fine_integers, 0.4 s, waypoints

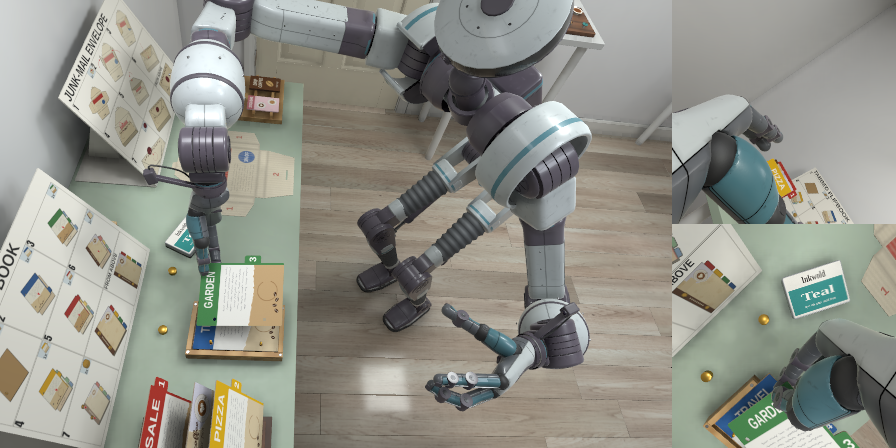R 783 32 903, 24 79 -57, -17 -55 -82, 0, tips 31 66 147, 30 81 156, 5 76 155. L 516 418 1033, 65 -76 8, -75 -65 -13, 119, tips 21 13 152, 30 -130 154, 6 -130 154. Base. Camera 928 509 1773, -41 -42 -81, -84 52 15
78346,3220,90289,-21584,3214,-1670,0,3099,6605,14689,3025,8074,15644,522,7572,15501,51603,41849,103303,16119,-8818,18554,11900,2134,1350,15194,2995,-12956,15361,579,-13006,15449,0,0,0

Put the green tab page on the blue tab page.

78240,3223,89580,-21607,3202,-1646,8,3116,7509,14244,3001,7130,15415,569,7292,15445,51539,41841,103280,16112,-8811,18556,11900,2134,1348,15194,2996,-12955,15362,579,-13005,15449,-9,-8,-2
